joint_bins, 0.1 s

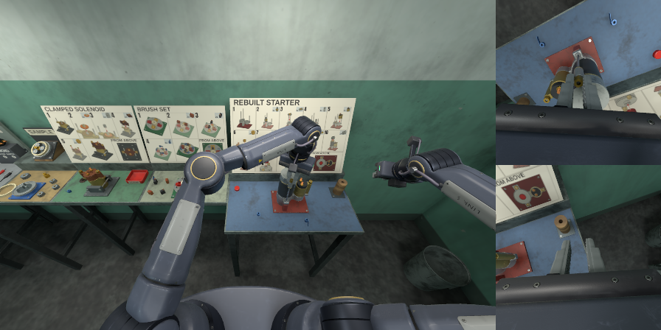R joints 93 31 88 101 113 -48 26, 484 -476 261, 56 -15 -82, -26 -97 0, 21. L joints -24 75 57 46 114 -96 -147, 504 -169 218, 0 1 -100, 49 87 1, 12. Torso joints 535. Base. Head 0 45. Camera 54 -2 749, 71 0 -71, 0 -100 0

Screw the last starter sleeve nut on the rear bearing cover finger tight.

128 128 128 128 128 128 128 50 128 128 128 128 128 128 128 63 128 128 128 128 128 128
